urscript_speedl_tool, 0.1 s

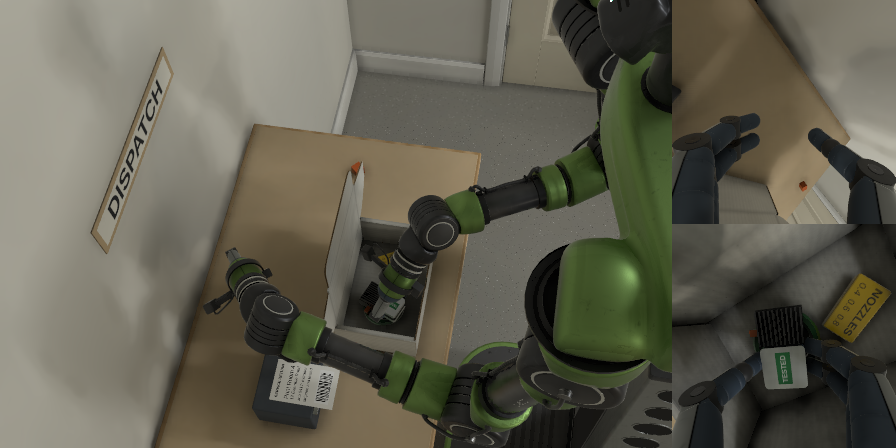R -44 1539 646, -21 98 0, 57 12 81, 37, tips 0 -27 144, 12 27 146, -12 28 146. L -297 1434 652, -22 88 41, -41 -47 78, 50, tips 0 34 145, 12 -33 146, -12 -33 146. Base. Camera 2437, -8 88 47, 100 9 0

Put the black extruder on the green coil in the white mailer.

speedl(in_tool([0.000, 0.000, 0.000, 0.00, 0.00, 0.00]), a=5) # right
rq_move(211) # right
set_thumb([0.000, -0.090, 0.020]) # right
set_index([0.000, 0.080, 0.020]) # right
set_middle([0.000, 0.080, 0.020]) # right
speedl(in_tool([0.000, 0.000, 0.000, 0.00, 0.00, 0.00]), a=5) # left
rq_move(153) # left
set_thumb([0.000, 0.000, 0.000]) # left
set_index([0.000, 0.000, 0.000]) # left
set_middle([0.000, 0.000, 0.000]) # left
set_base([0.000, 0.000, 0.00])
